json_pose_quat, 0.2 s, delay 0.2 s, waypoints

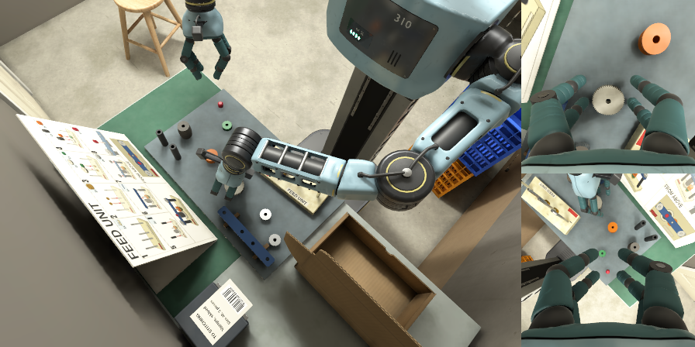R 400 -238 246, 25 28 -93, 74 -67 0, 25, tips 19 -20 131, 19 21 131, -19 21 131, -19 -21 131. L 506 -78 37, 11 -21 -97, -88 -47 0, 58, tips 19 37 131, 19 -37 131, -19 -37 131, -19 37 131. Base. Camera 673 217 847, -28 -28 -92, -73 69 1
{"right": {"position": [0.400, -0.238, 0.246], "rotation": [0.078, -0.897, -0.397, -0.176], "gripper": 0.025, "thumb": [0.019, -0.020, 0.131], "index": [0.019, 0.021, 0.131], "middle": [-0.019, 0.021, 0.131], "ring": [-0.019, -0.021, 0.131]}, "left": {"position": [0.506, -0.078, 0.037], "rotation": [0.062, 0.851, -0.511, 0.102], "gripper": 0.058, "thumb": [0.019, 0.037, 0.131], "index": [0.019, -0.037, 0.131], "middle": [-0.019, -0.037, 0.131], "ring": [-0.019, 0.037, 0.131]}, "base": [0.000, 0.000, 0.000]}

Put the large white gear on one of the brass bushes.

{"right": {"rotation": [0.077, -0.897, -0.401, -0.169], "index": [0.019, 0.022, 0.131]}, "left": {"position": [0.506, -0.077, 0.029], "rotation": [0.062, 0.851, -0.511, 0.103], "gripper": 0.059, "index": [0.019, -0.038, 0.131], "middle": [-0.019, -0.038, 0.131]}}
